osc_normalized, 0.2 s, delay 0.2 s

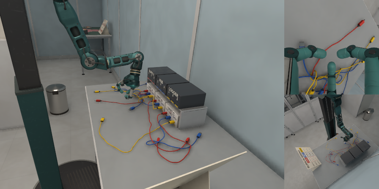R 370 -67 87, -23 40 -88, 19 91 36, 26, tips 0 -21 136, 18 11 136, -18 10 136. Base. Camera -112 -1034 596, 48 77 -42, 85 -52 3

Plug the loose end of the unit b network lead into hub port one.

[0.049, -0.063, -0.061, -0.058, 0.095, 0.336, 0.65, 0.000, 0.000, 0.000, 0.000, 0.000, 0.000, 0.000, 0.000, 0.000, 0.000, 0.000, 0.000]
